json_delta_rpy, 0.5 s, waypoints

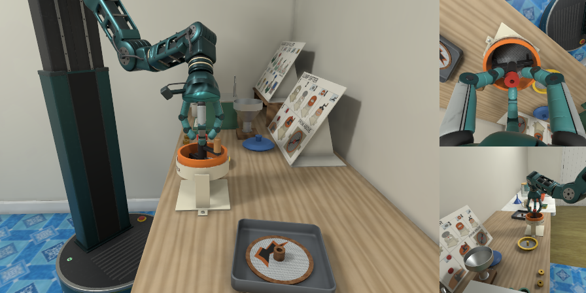R 595 -30 174, -1 0 -100, -68 73 1, 37, tips 0 -27 152, 23 13 153, -24 14 153. Base. Camera 1068 -532 412, -59 72 -36, 77 63 0

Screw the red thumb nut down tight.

{"arm": {"position": {"x": 0.3, "y": -0.4, "z": -0.4}, "rotation": {"roll": 0.2, "pitch": -0.5, "yaw": 23.8}, "grip": 0.08, "thumb": {"thumb_x": 0.0, "thumb_y": 14.2, "thumb_z": -3.9}, "index": {"index_x": -16.1, "index_y": -9.6, "index_z": -5.9}, "middle": {"middle_x": 16.7, "middle_y": -9.4, "middle_z": -6.0}}, "base": {"forward": 0.1, "left": 0.0, "turn_left": 0.0}}
